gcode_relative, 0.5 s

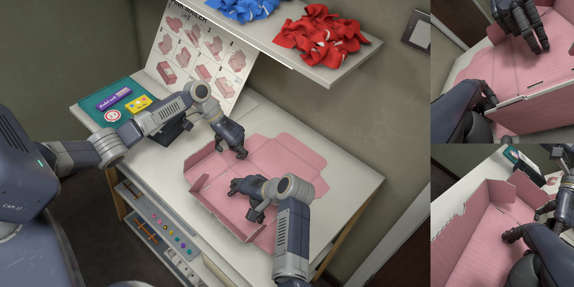R 527 -76 15, 2 2 -100, 8 100 2, 96, tips 15 -11 122, 23 106 124, 6 107 125, -10 40 66, -22 39 60. L 635 89 -1, 3 -8 -100, -27 96 -9, 30, tips 15 -16 107, 16 -78 108, 6 -43 74, -10 -40 66, -22 -39 60. Base. Camera 47 -382 925, 48 44 -76, 71 -70 4

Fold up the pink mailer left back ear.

T1 G91 G1 X0.0 Y0.0 Z0.0 A0.0 B0.0 C0.0 S86.8
T1 M100 (middle) 0.0 -1.1 1.1
T2 G91 G1 X0.1 Y-2.8 Z12.5 A-0.3 B-0.1 C0.0 S29.8
